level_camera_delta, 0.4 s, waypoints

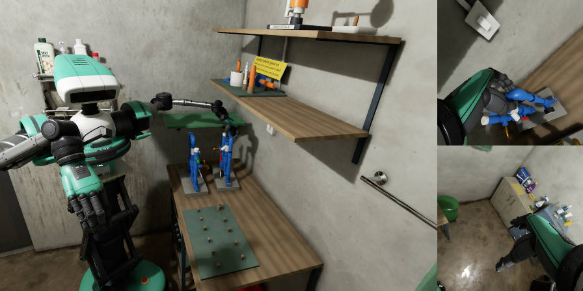R -286 437 497, 0 100 0, 72 0 -69, 96, tips 15 -12 123, 21 106 124, 4 106 125, -13 107 122, -28 104 102. L 117 583 1390, -2 100 8, -98 -1 -18, 23, tips 15 -26 124, 24 -65 126, 6 -64 125, -10 -43 56, -22 -42 51. Base. Camera 939, 3 42 91, 100 -7 0

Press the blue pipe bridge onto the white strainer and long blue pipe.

R500500500 L500523500500500500485t503480494i498511497m499508496r500500500l500500500 B500500500
